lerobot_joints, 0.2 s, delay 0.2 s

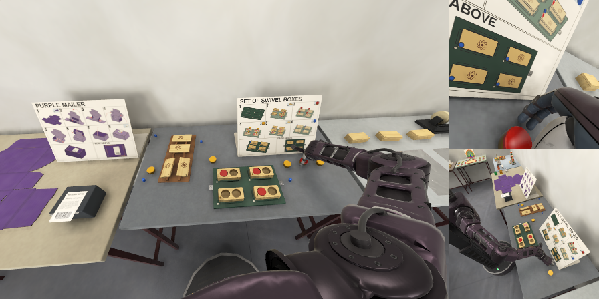R joints 47 72 -84 68 42 -41 90, 428 -574 20, 0 0 -100, 49 -87 0, 51, tips 13 8 104, 20 71 105, 5 71 105, -8 34 55, -18 33 50. Torso joints 707. Base. Camera 124 -30 645, 62 -22 -76, -33 -94 0
{"j1.pos": 47.3, "j2.pos": 71.7, "j3.pos": -83.9, "j4.pos": 67.6, "j5.pos": 42.2, "j6.pos": -40.8, "j7.pos": 90.1, "grip.pos": 63, "thumb_x.pos": 12.6, "thumb_y.pos": 7.9, "thumb_z.pos": 104.3, "index_x.pos": 20.2, "index_y.pos": 70.7, "index_z.pos": 105.1, "middle_x.pos": 5.0, "middle_y.pos": 71.3, "middle_z.pos": 105.1, "ring_x.pos": -8.2, "ring_y.pos": 33.9, "ring_z.pos": 55.3, "little_x.pos": -18.1, "little_y.pos": 32.8, "little_z.pos": 50.1, "t1.pos": 706.6, "forward.pos": 0.0, "left.pos": 0.0, "turn_left.pos": 0.0}

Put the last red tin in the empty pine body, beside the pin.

{"j1.pos": 47.1, "j2.pos": 71.7, "j3.pos": -83.9, "j4.pos": 67.7, "j5.pos": 41.8, "j6.pos": -40.7, "j7.pos": 90.4, "grip.pos": 54, "thumb_x.pos": 12.6, "thumb_y.pos": 10.9, "thumb_z.pos": 104.3, "index_x.pos": 20.2, "index_y.pos": 69.7, "index_z.pos": 105.1, "middle_x.pos": 5.0, "middle_y.pos": 70.3, "middle_z.pos": 105.1, "ring_x.pos": -8.2, "ring_y.pos": 33.9, "ring_z.pos": 55.6, "little_x.pos": -17.7, "little_y.pos": 32.8, "little_z.pos": 49.6, "t1.pos": 706.6, "forward.pos": -0.1, "left.pos": 0.0, "turn_left.pos": 0.0}
